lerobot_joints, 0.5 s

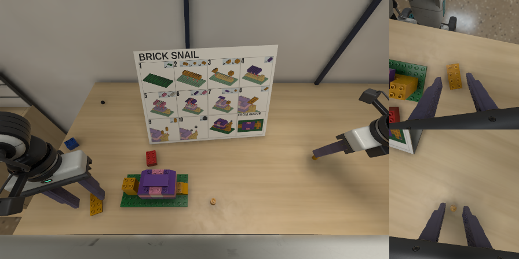R joints 67 90 -83 119 -102 62 17, 394 -408 53, 24 7 -97, 25 -97 0, 38. L joints 68 79 -87 139 -100 82 -101, 255 285 49, -11 -4 -99, -33 94 0, 53. Torso joints 323. Base. Head 0 54. Camera 143 0 522, 58 0 -81, 0 -100 0
{"right_j1.pos": 66.6, "right_j2.pos": 89.8, "right_j3.pos": -83.2, "right_j4.pos": 118.5, "right_j5.pos": -102.3, "right_j6.pos": 61.5, "right_j7.pos": 16.8, "right_grip.pos": 29, "left_j1.pos": 68.4, "left_j2.pos": 79.4, "left_j3.pos": -87.4, "left_j4.pos": 138.5, "left_j5.pos": -100.0, "left_j6.pos": 82.0, "left_j7.pos": -101.4, "left_grip.pos": 42, "t1.pos": 323.1, "forward.pos": 0.0, "left.pos": 0.0, "turn_left.pos": 0.0, "pan.pos": 0.0, "tilt.pos": 54.4}

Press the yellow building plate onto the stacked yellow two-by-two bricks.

{"right_j1.pos": 66.6, "right_j2.pos": 89.7, "right_j3.pos": -83.2, "right_j4.pos": 118.6, "right_j5.pos": -102.6, "right_j6.pos": 61.5, "right_j7.pos": 17.1, "right_grip.pos": 30, "left_j1.pos": 65.6, "left_j2.pos": 78.6, "left_j3.pos": -89.1, "left_j4.pos": 137.3, "left_j5.pos": -103.7, "left_j6.pos": 79.3, "left_j7.pos": -100.8, "left_grip.pos": 42, "t1.pos": 323.2, "forward.pos": -0.1, "left.pos": 0.0, "turn_left.pos": 0.0, "pan.pos": 0.0, "tilt.pos": 54.4}
